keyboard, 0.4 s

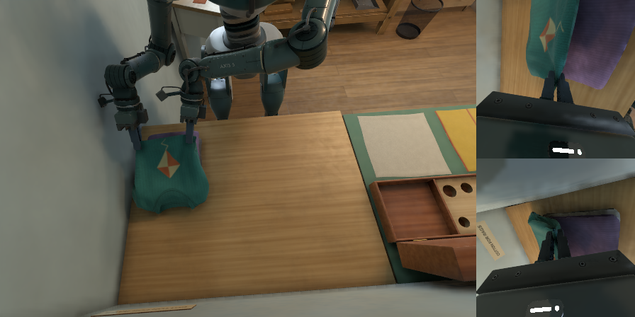R -343 624 353, -3 84 -55, -9 54 84, 8. L -179 624 373, -19 81 -55, -7 55 83, 7. Base. Camera 1566, -3 90 43, 100 4 0

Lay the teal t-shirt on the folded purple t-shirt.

R> a2 f22 w25 i1 x2 L> a3 f21 w26 i1 x1
